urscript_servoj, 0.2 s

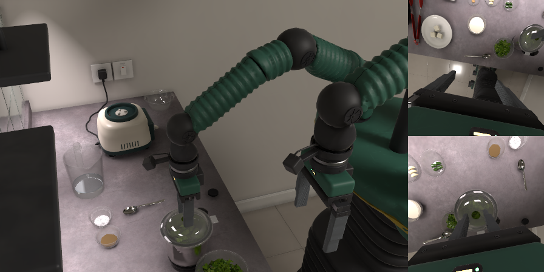R joints -24 54 -12 69 12 59 8, 589 -35 1072, -1 0 -100, 5 -100 0, 40. L joints -8 0 -11 118 0 62 -3, 388 217 1247, 0 0 -100, 0 -100 0, 110. Torso joints 812. Camera 746 718 1846, -21 -79 -57, -97 26 0
servoj([-0.4172, 0.9382, -0.2148, 1.2024, 0.2050, 1.0242, 0.1333]) # right
rq_move(162) # right
servoj([-0.1407, -0.0043, -0.1972, 2.0571, -0.0022, 1.0877, -0.0554]) # left
rq_move(0) # left
set_torso([0.812])

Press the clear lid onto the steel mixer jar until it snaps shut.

servoj([-0.4153, 0.9552, -0.2110, 1.2063, 0.2078, 0.9992, 0.1314]) # right
servoj([-0.1405, 0.0023, -0.1975, 2.0515, -0.0007, 1.0888, -0.0566]) # left
